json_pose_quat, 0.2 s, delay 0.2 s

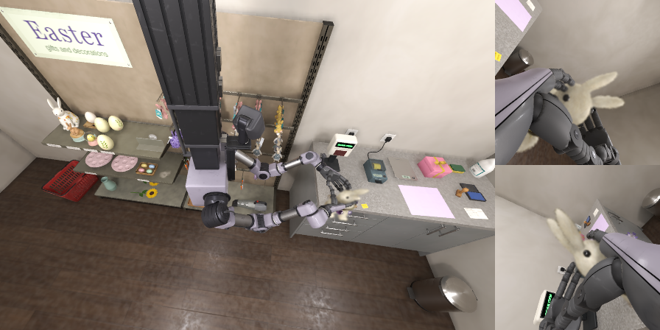R 686 -73 304, 33 94 10, 92 -30 -23, 96, tips 14 -5 124, 30 143 97, 5 154 102, -20 146 96, -44 122 85. L 689 -41 299, -11 -99 9, -96 13 23, 96, tips 15 12 123, 28 -120 114, 5 -126 122, -15 -95 120, -42 -114 94. Base. Camera 127 -563 1194, 6 60 -80, 100 -4 5
{"right": {"position": [0.686, -0.073, 0.304], "rotation": [0.498, -0.589, -0.320, -0.550], "gripper": 0.096, "thumb": [0.014, -0.005, 0.124], "index": [0.030, 0.143, 0.097], "middle": [0.005, 0.154, 0.102], "ring": [-0.020, 0.146, 0.096], "little": [-0.044, 0.122, 0.085]}, "left": {"position": [0.689, -0.041, 0.299], "rotation": [0.604, 0.506, -0.447, 0.424], "gripper": 0.096, "thumb": [0.015, 0.012, 0.123], "index": [0.028, -0.120, 0.114], "middle": [0.005, -0.126, 0.122], "ring": [-0.015, -0.095, 0.120], "little": [-0.042, -0.114, 0.094]}, "base": [0.000, 0.000, 0.000]}

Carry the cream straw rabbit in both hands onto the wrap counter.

{"right": {"position": [0.685, -0.070, 0.305], "rotation": [0.502, -0.585, -0.322, -0.550], "index": [0.031, 0.143, 0.098], "ring": [-0.020, 0.145, 0.098], "little": [-0.045, 0.122, 0.086]}, "left": {"position": [0.688, -0.042, 0.299], "rotation": [0.608, 0.502, -0.448, 0.421], "index": [0.027, -0.119, 0.115], "middle": [0.005, -0.123, 0.123], "ring": [-0.015, -0.089, 0.124], "little": [-0.043, -0.115, 0.093]}, "base": [0.050, -0.006, 0.008]}
